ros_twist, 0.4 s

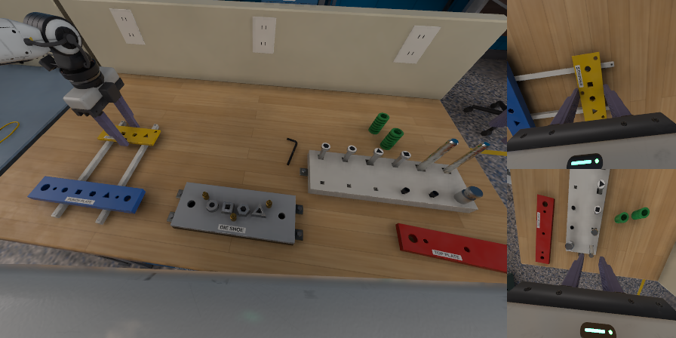R 436 -486 171, 0 0 -100, 99 -11 0, 36. L 536 387 25, 0 0 -100, 99 -10 0, 58. Camera 141 3 445, 56 2 -83, 4 -100 0

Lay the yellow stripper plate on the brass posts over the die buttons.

right_twist: {linear: {x: 0.000, y: 0.000, z: 0.000}, angular: {x: 0.00, y: 0.00, z: 0.00}}
right_gripper: {position: 0.036}
left_twist: {linear: {x: -0.026, y: -0.039, z: 0.055}, angular: {x: 0.00, y: 0.00, z: 0.00}}
left_gripper: {position: 0.048}
